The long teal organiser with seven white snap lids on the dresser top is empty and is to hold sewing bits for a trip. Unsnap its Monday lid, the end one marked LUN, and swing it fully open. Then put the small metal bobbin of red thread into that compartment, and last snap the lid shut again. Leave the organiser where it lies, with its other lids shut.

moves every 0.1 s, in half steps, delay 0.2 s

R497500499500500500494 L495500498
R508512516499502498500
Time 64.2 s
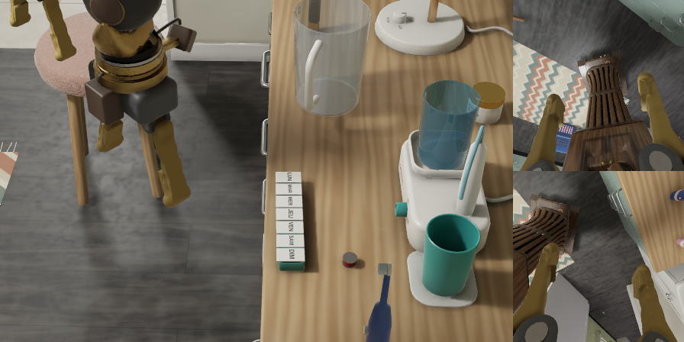C543 R468653411499600499568500427100e394579425 L423669497500600501568500427100e353614528

R527532547496506495491
R543552575494510492500
R552562590493512490493e562552564
R555566596493512490500e566546546
R554566594495512489493e573540527
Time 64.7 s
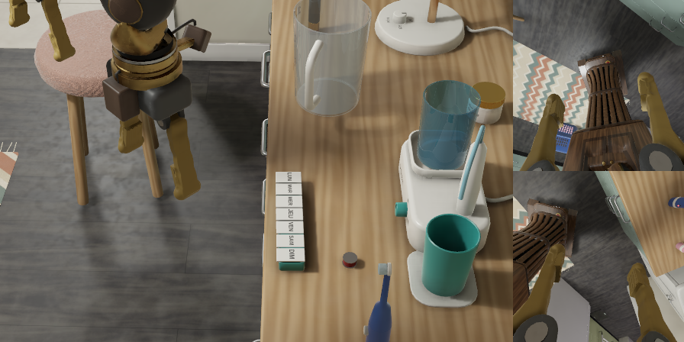C543 R472659419501600497566497425084e396581429 L423669497500600500568500427100e353614528

R555566596495512489500e576546528
R553564597495512489493e576556534
R553564597495512489500e577568545
R551566593495512489493
R550568587495512489500
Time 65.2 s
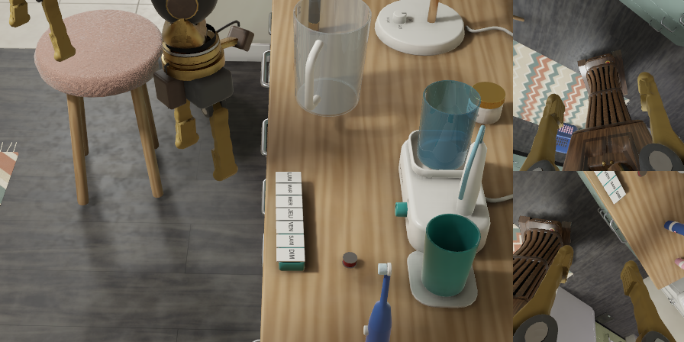C543 R484672438507599491559489420067e405588436 L423669497500600500568500427100e353614528

R546570582495512489500
R544576579495512489500
R543586577495512489500
R541598571494512487500
R536608565494512487500
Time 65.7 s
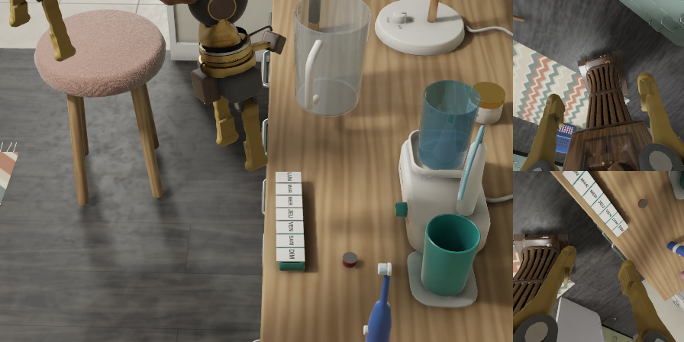C543 R494687456512598486550482416061e415601446 L423669497500600500568500427100e353614528

R530612559494512487500
R527614551495512489500
R521592539496510491500
R510558522
hold
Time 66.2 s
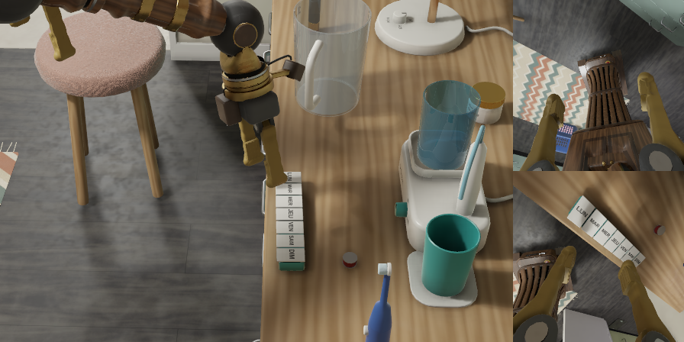C543 R501709470517596479541474413061e423622455 L423669497500600500568500427100e353614528

hold
hold
hold
hold
hold
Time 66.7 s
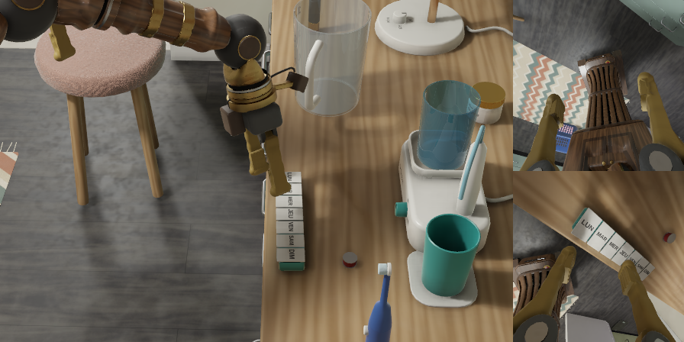C543 R503714472519596478539472412061e425629456 L423669497500600500568500427100e353614528

R496496495
R496494495
hold
hold
hold
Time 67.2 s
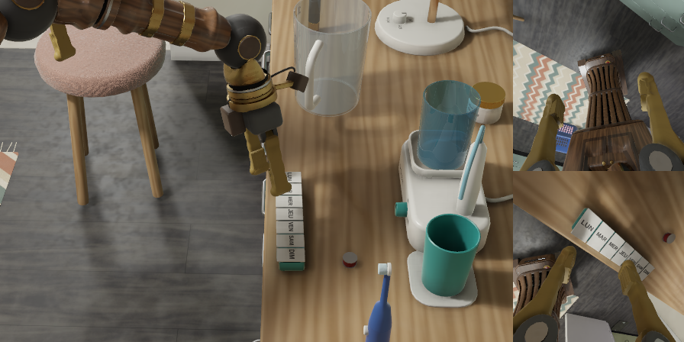C543 R503714472519596478539472412061e425629456 L423669497500600500568500427100e353614528

R496500495
R498510496
R500520496
R501528497
R501532497
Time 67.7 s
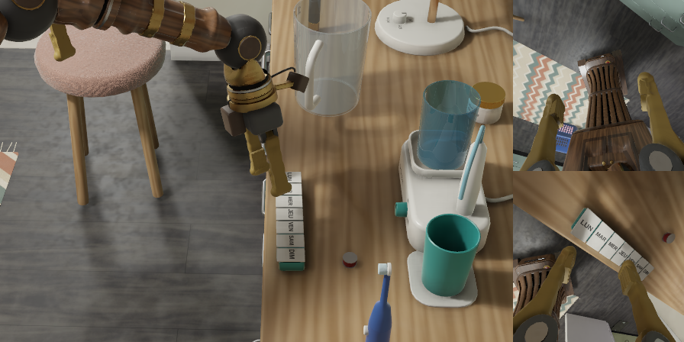C543 R503714472519596478539472412061e425629456 L423669497500600500568500427100e353614528

R501528497
R500522496
R503514496
R503506496
R503500496
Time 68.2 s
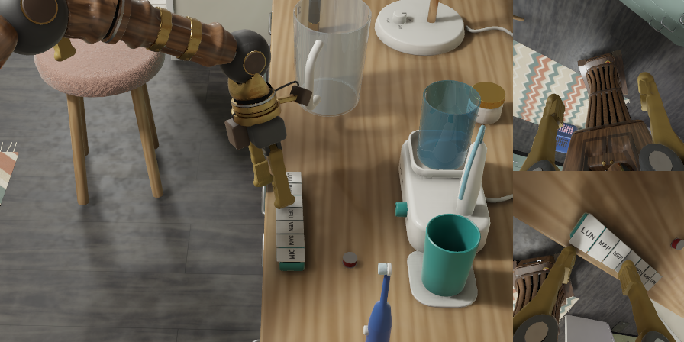C543 R504721472519596478539472412061e427633456 L423669497500600500568500427100e353614528

R502500495
R501502497505500502500
R498506496511500504500
R496504497514502506500
R496500495519502507500
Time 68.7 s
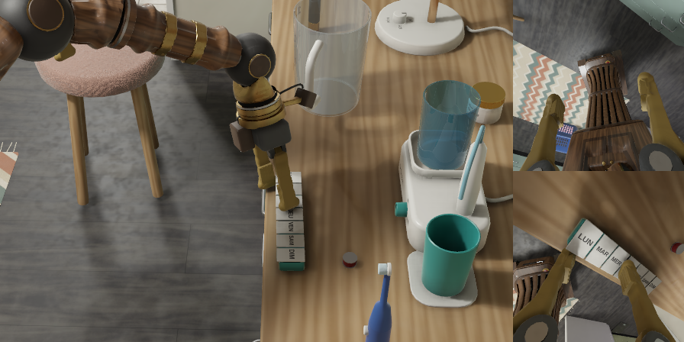C543 R506722472518596479539473412061e429635455 L423669497500600500568500427100e353614528

R496498495522502509500
R496496495525502510500
R496494495530504512500e543514466
R498492496536508514500
R500492496538514515500
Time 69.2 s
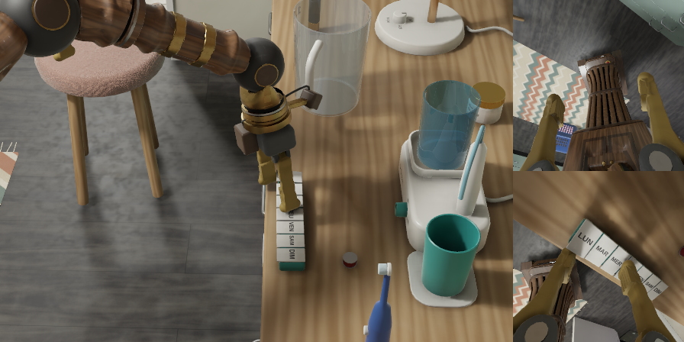C543 R506721472513599491539487409061e432631451 L423669497500600500568500427100e353614528

R503490496538518515500
R505492496537522513500
R506492495536526510500
R506494495532532507500
R508496494527534505500
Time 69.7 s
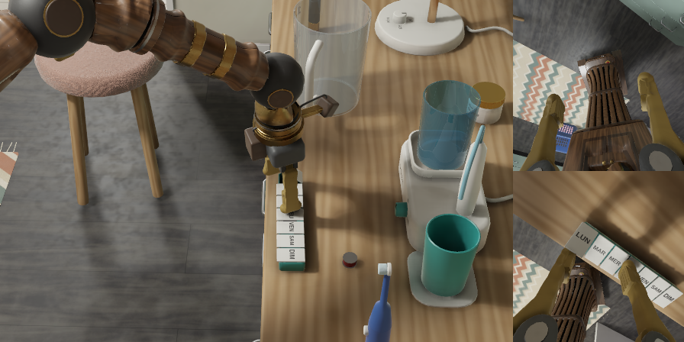C543 R507718472505599512532510406061e438625443 L423669497500600500568500427100e353614528

R508498494522538505500
R510500493517540503500
R510500493512542501500
R510502493505544502500
R510504493500542500500
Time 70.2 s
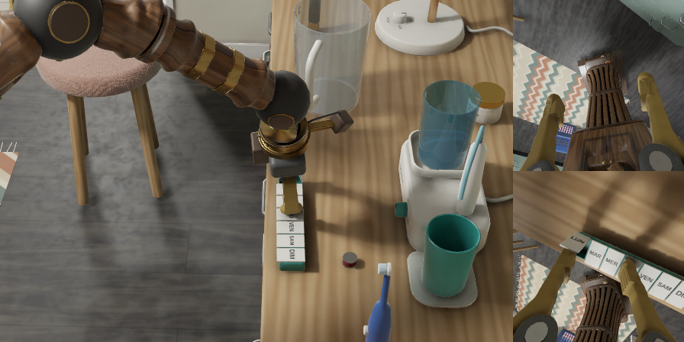C543 R510717471507595529506529404060e442621436 L423669497500600500568500427100e353614528

R508506494496540500500
R506506495494532501500
R505506496494526501500
hold
R498504496497508499500
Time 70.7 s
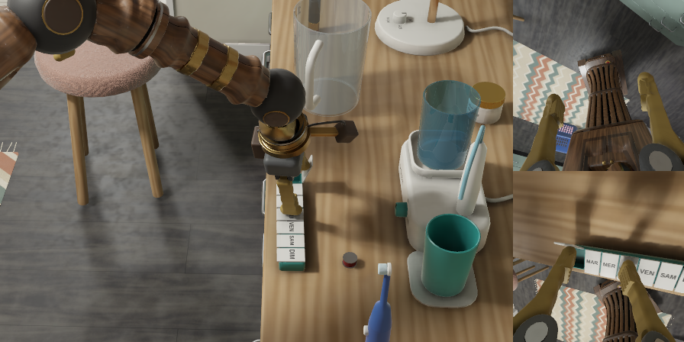C543 R512717470514596525481528406060e440621439 L423669497500600500568500427100e353614528

R496504497
hold
hold
R496472491501498497497
R498444483497496493491
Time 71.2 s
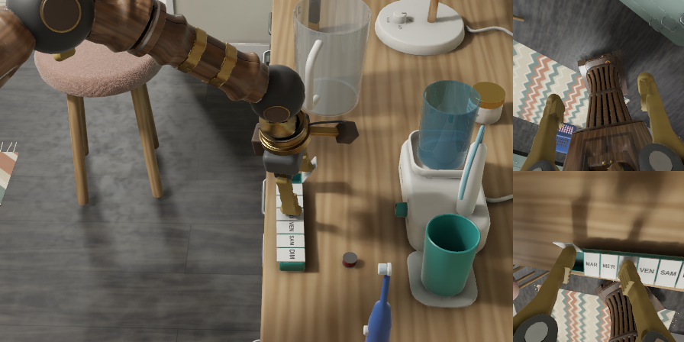C543 R512717470515596522475525406060e439623441 L423669497500600500568500427100e353614528

R510436464492492484495
R521452446488486475495e495498507
R532474432483484470500e502508504
R538486426482480467489e507512501
R537490425481480465500
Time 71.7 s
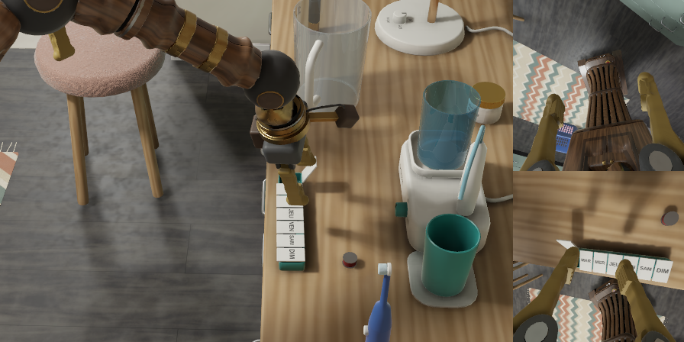C543 R515709465523596518482523404048e436616440 L423669497500600500568500427100e353614528

R534494424481480465500 L496498497
R535506425481480465500
R536518427480480463500
R533532431480480463500
R529538435481482465500
